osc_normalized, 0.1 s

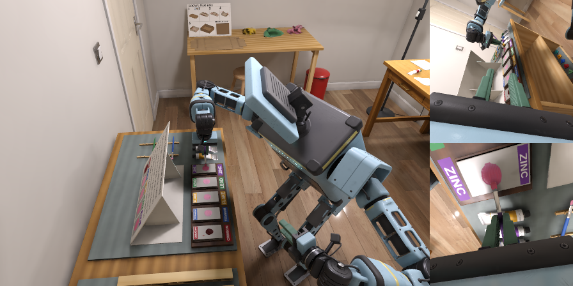R 364 -334 80, -9 -16 -98, 87 -49 1, 8. L 416 231 192, -13 -97 -21, -12 22 -97, 28. Base. Camera 887 565 972, -42 -65 -63, -83 55 -1

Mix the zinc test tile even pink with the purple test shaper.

[0.031, 0.043, 0.001, 0.000, 0.000, 0.000, 0.87, 0.000, 0.000, 0.000, 0.000, 0.000, 0.000, 0.49, 0.000, 0.000, 0.000]
